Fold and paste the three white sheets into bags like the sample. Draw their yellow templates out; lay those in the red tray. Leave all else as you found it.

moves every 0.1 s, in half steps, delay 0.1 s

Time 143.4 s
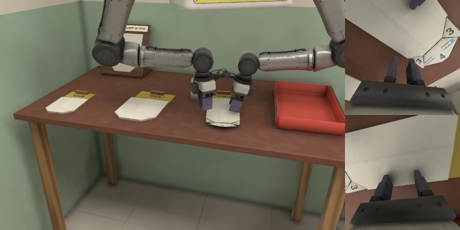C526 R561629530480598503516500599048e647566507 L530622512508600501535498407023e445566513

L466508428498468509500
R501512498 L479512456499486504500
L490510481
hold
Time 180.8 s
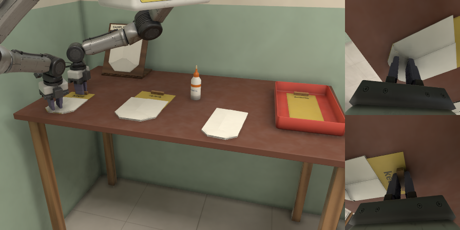C526 R398630573500600500529500596013e475557582 L383628532486598515575500566020e370551452

R506500521
R511500540
R514500556
R518500572
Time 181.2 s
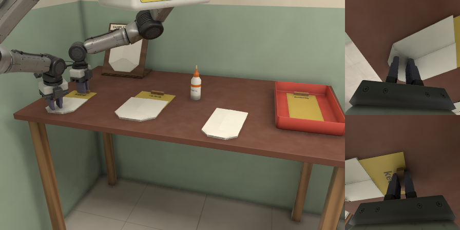C526 R400630578500600500529500596013e476556584 L383628532486598515575500566020e370551452

R520500579
R522500586e516484537
R520498585e512482536
R520498585e510482529
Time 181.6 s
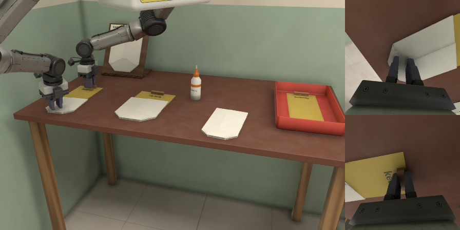C526 R404630595500600500529500596013e480554590 L383628532486598515575500566020e370551452

R520500579
R517500567
R512498549
R508500525
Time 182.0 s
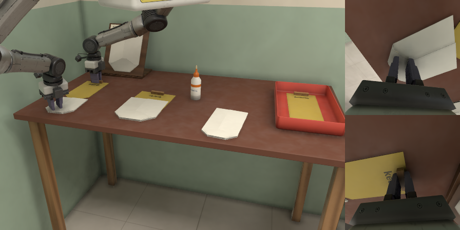C526 R407630610500600500529500596013e481551595 L383628532486598515575500566020e370551452

R504500508
hold
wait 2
R503474500 L500494500
R510446501500498500500 L500478500
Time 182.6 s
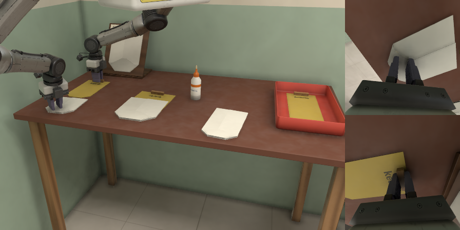C526 R408630612500600500529500596013e481550596 L383628532486598515575500566020e370551452

R530416507500494500500 L501458498500502500500e482478493
R554400511500488500500 L501448493500504500500
R569394514498480499500 L500458487
R575398513498476499500e590460564 L505476488
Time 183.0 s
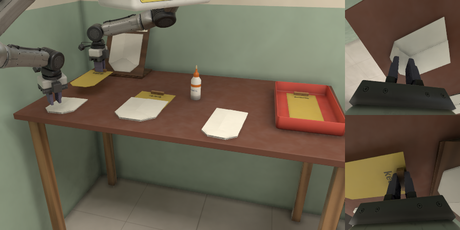C526 R414614613499600501525499597013e493548606 L383621531486598515576501565020e367548450

R575402513498476499500 L504490493
R572412513498478499500 L501496498
R556440511498486499500
R536470507
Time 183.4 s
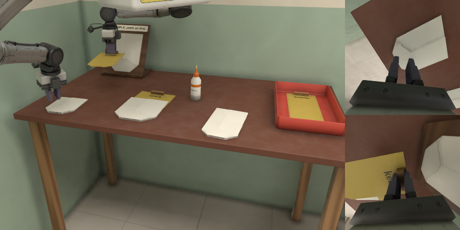C526 R428595616499600501510499600013e511539618 L384618529486598516576500565020e366546448

R516490500
hold
R500500500
hold
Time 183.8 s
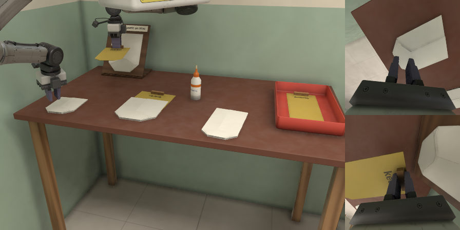C526 R434589617500600500506500600013e516537620 L384618529486598515576500565020e366546448

hold
B500500495
B500500487
B500500476
B500500466
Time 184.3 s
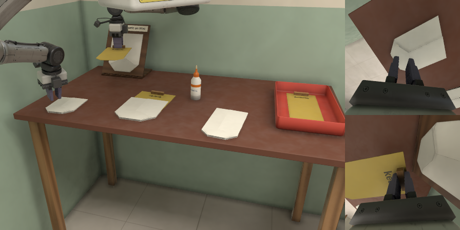C526 R437589618500600500508500600013e518537619 L385618531487598516578501563020e365546450

R502500501 B500500457
B500500449
L500500500 B500500442
B500500435
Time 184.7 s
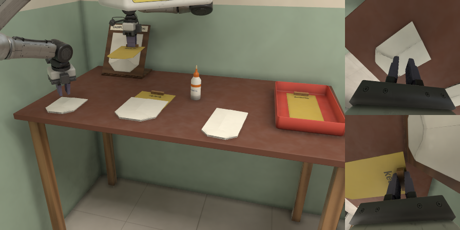C526 R454589624500600500521500598013e533537615 L391618545489598517585501552020e361546465

B500500429
B500500424
B501500420
B501500417
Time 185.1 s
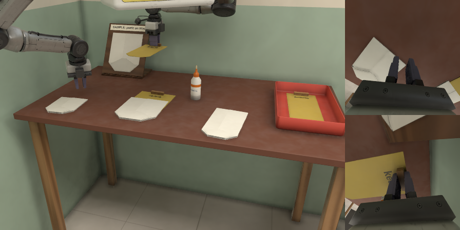C526 R479589628500600500539500592013e557537604 L402618562492598519593501536020e358546492

B500501416
B500501417
B500500417
B500500419
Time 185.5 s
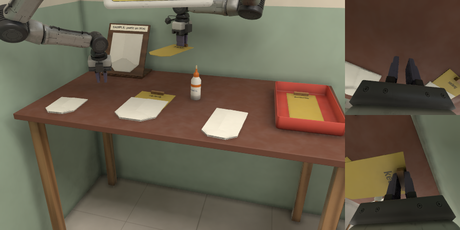C526 R516589625500600500562500578013e581537584 L424618583498598520600501509020e361546524

B500500423
B500500428
B500500434
B500500440
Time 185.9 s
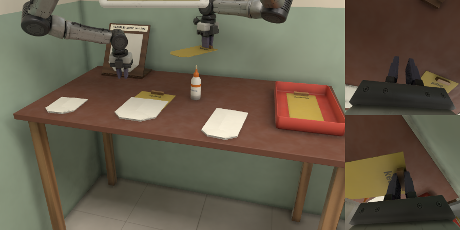C526 R544589616500600500578500563013e600537560 L445618595502598521599501487020e372546552

B500500448
B500501456
B500501465
B500500475
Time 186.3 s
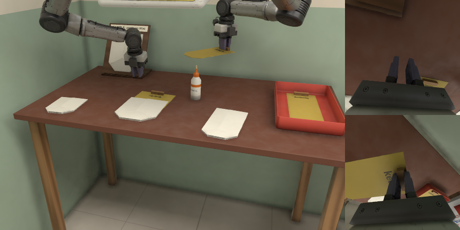C526 R562589607500600500586500550013e609537542 L461618600505598520596500472020e383546569

B500500485
hold
hold
hold
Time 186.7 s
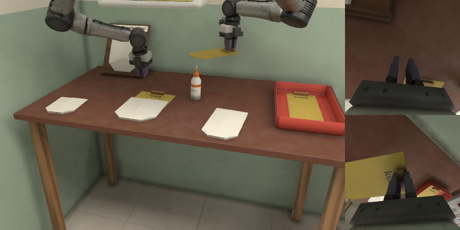C526 R566589604500600500588500547013e611537536 L465618601506598520595501469020e387546575

hold
R505500497
R521504484500496500500
R544510466500490500500
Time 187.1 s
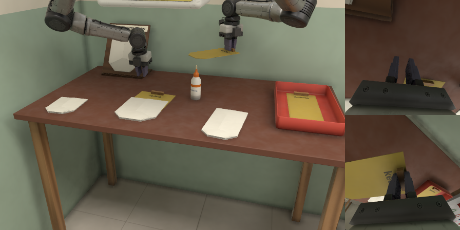C526 R567589604500600500588500547013e611537536 L465618601506598520595500469020e386546575

R573518446500482500500
R595524433500474500500
R603526427499468502500
R601526425499464502500
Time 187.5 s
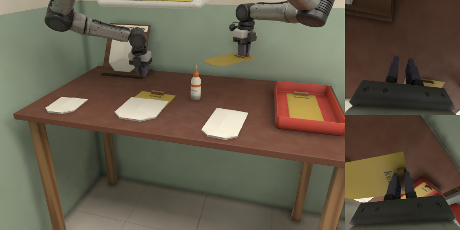C526 R580593594501600501582499558013e620535524 L465618601506598520595500469020e386546575

R601526425500462500500
R601526425500460500500
R601526425498460499500
R601526428498460499500
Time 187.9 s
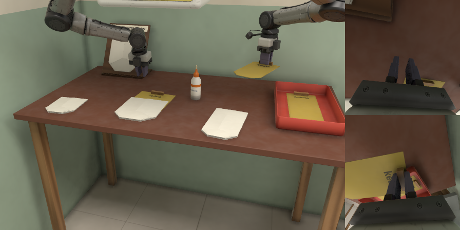C526 R604599576500600500560500580013e631528506 L465618601506598520595500469020e386546575

R601526428500462500500
R601528425500464500500
R597532427500470500500
R588536435500476500500
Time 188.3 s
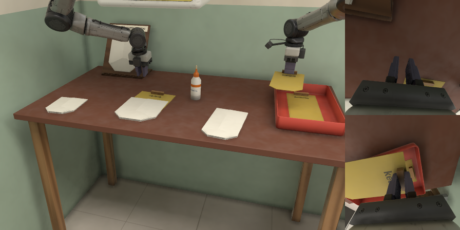C526 R623604563500600500539500592013e636520492 L465618601506598520595500469020e386546575

R561536458500486500500
R532532477500494500500
R511520493e499504507
R501508498
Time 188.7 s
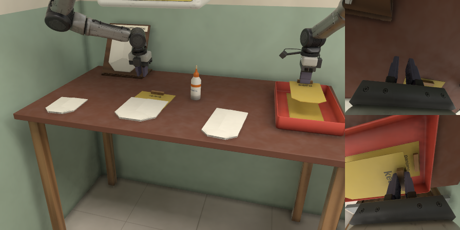C526 R637612553500600500528500596013e637518486 L465618601506598520595500469020e386546575

hold
hold
hold
hold
R499498502500498500500
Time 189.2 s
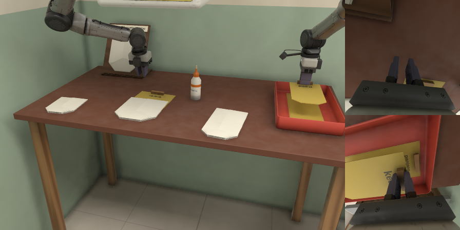C526 R637612553500600500528500596013e637518487 L465618601506598520595500469020e386546575

hold
R499500502
hold
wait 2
R494500485496498492500
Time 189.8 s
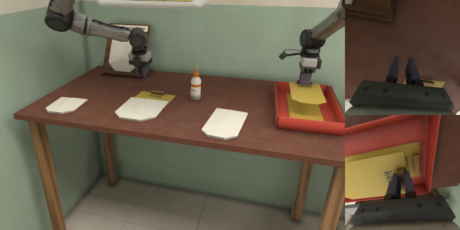C526 R636612553500600500527500596013e637518487 L465618601506598520595500469020e386546575

R486502476495498488500
R485504493495500488500
R489506519495502491500
R495502525
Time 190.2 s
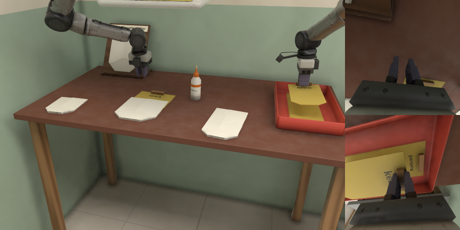C526 R635613551507600498526500596013e637518486 L465618601506598520595500469020e386546575

R499500510500500497500
hold
hold
hold
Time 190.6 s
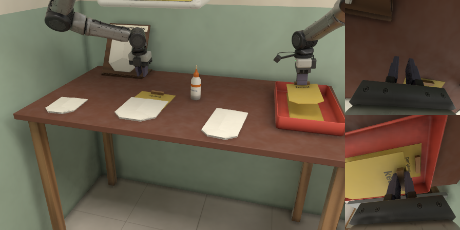C526 R634613553509599497527501596013e636520489 L465618601506598520595500469020e386546575

hold
R498530499500500497500
R497560497497498495500
R494572498497498495500
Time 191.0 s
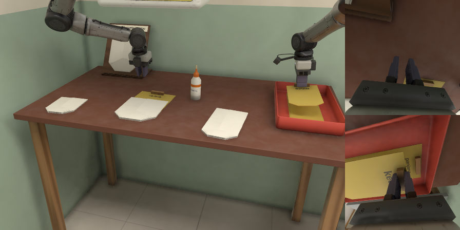C526 R634617553511599496527501596013e636521489 L465618601506598520595500469020e386546575

R497560500499500494500
R500544500500500497500
R500528500498500499511
hold
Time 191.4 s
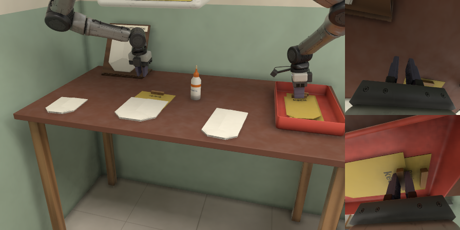C526 R634628553513599495526501596014e632529493 L465618601506598520595500469020e386546575

R497512500500500497500
hold
hold
hold
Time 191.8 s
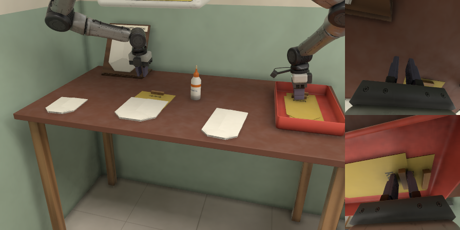C526 R634629553513599496526501596023e632529494 L465618601506598520595500469020e386546575

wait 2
R497482500 L505498491500510503522
R493454499500500500496 L512496479499522504500
R474424494 L520496467496534507500
R448412488 L524496465497544510500
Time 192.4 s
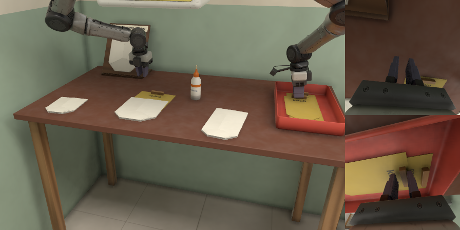C526 R633625553513599496526501597024e633527492 L466617599506598519592502462024e387546575

R414430481500502500500 L521496465497550510500
R391456477 L517496467497552510500
R377478473500504503500 L516496469497552510500
R376488474503506503500e492518509 L517496470495552509500
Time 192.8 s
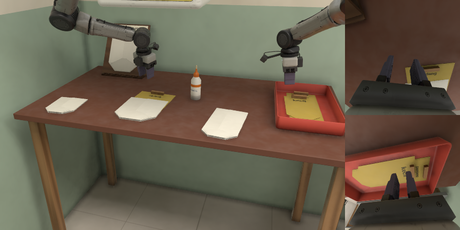C526 R617610550514599496527500596019e636521487 L470617592505599515574507433042e390546578

R378494474503506503500 L519496471495552509500
R377498476503506503500 L517496473495552509500e524488525
R376500474502508504500 L517498473494552508500
R376500474503510505500 L516498472495552506500
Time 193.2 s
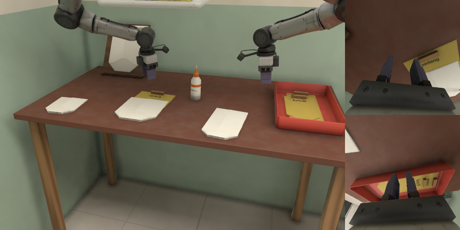C526 R591608544512599497531499595019e633527490 L474616586503599510542508410042e395545582

R376502474503510505500 L517498470495552506500
R376502474505510504500 L518498469493552505500
R377500476506512505500 L518498469493552505500
R377500476506516508500 L520500467493552505500
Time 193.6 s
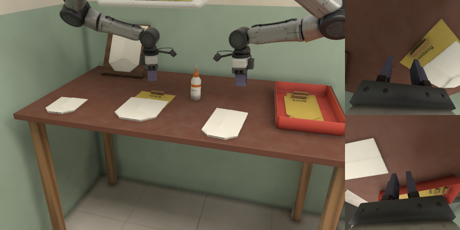C526 R565608539509600500538497592019e626540494 L478615580501600505505505400042e400543586

R377502476506516508500 L524504462495548503500
R377502476505516507500e424578523 L524508462494544501500
R377500476506518508500 L515514473496528502500
R377500476508520509500 L507518488
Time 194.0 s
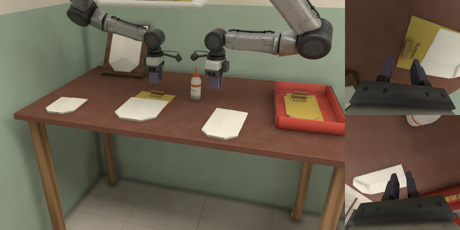C526 R542608534505600503547495588019e611557498 L482616573500600501473501404042e407544589

R376500474508520509500 L504514495500502500500
R376502474505520509500
R376502477505520509500
R376500477507520511500
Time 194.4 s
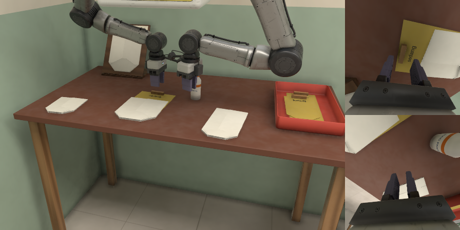C526 R513609528499600508561494579019e591571499 L484619570500600500465500406042e409545588

R377504476507518511500e394538490
R378508474505518512500e395530488
R380516475504518511500e395524483
R380522475505516509500e396518478
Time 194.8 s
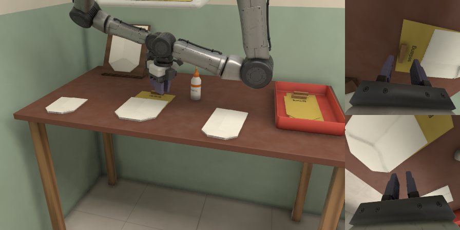C526 R490609524493599512571496570019e568580496 L483619570500600500465500406042e409545588

R387534476504514508500e404510480
R400542479502512507500
R432540488502506504500
R464532493 L500500500
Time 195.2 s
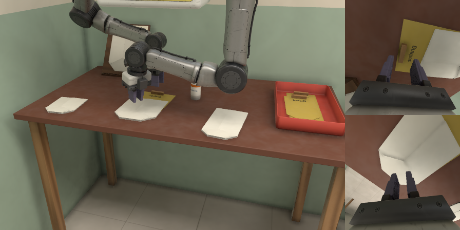C526 R463616518489598516580499561019e547583492 L483619570500600500465500406042e409545588

R490520497
R498508499
hold
hold
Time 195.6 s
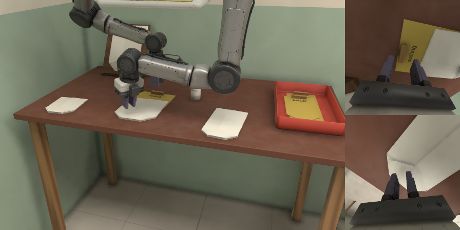C526 R458621517488598517580499560019e543583491 L483619570500600500465500406042e409545588

hold
hold
hold
R501500498
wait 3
R500524500 L500530500e508506496
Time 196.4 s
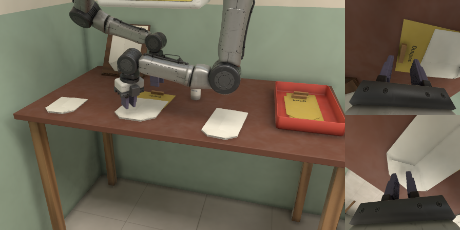C526 R458621517488598517580499560019e543583491 L483619570500600500465500406042e409545588

R500546500 L503556500e513518490
R501548498 L503558497e513522487
R501532498 L501540498
R500516500 L499522502
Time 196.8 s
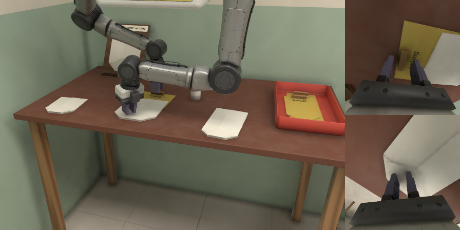C526 R458628517488598517580499560019e543583491 L484627570500600500465500406042e411548587

hold
hold
hold
hold
hold
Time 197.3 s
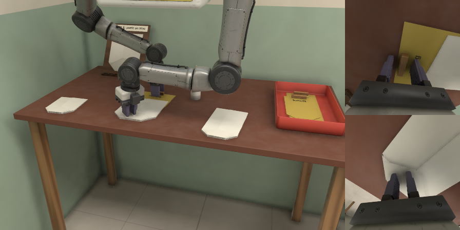C526 R458628517488598517580500560019e543583490 L484630570500600500465500406042e411549586

hold
L499498502
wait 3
L500500500498500499460
L500500500498500499460
L500500500500500500460
L500498500500500500460
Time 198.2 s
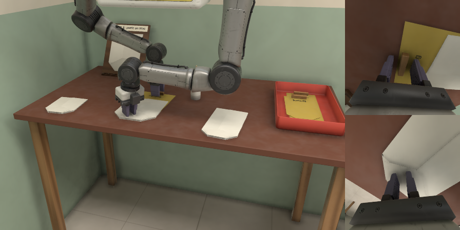C526 R458628517488598517580500560019e543583490 L484630571500600500465500406040e411549586

hold
hold
hold
hold
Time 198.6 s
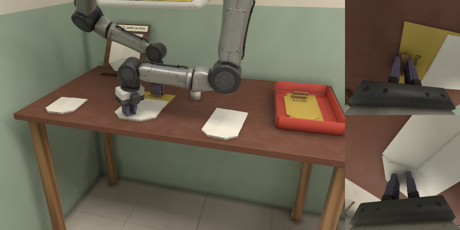C526 R458628517488598517580500560019e543583490 L484630571500600500465500406013e411549586

hold
L498500499
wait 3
R500512500 L502500510
R498512499 L508500522
R497512495 L514500546
R496512489 L520500561
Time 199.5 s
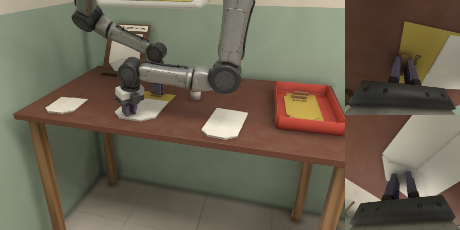C526 R458628517488598517580499560019e543583490 L484630573500600499465500406013e411548587

R494512482 L523500576
R494512479 L526500584
R495512481 L528500591
R498512480 L531500594
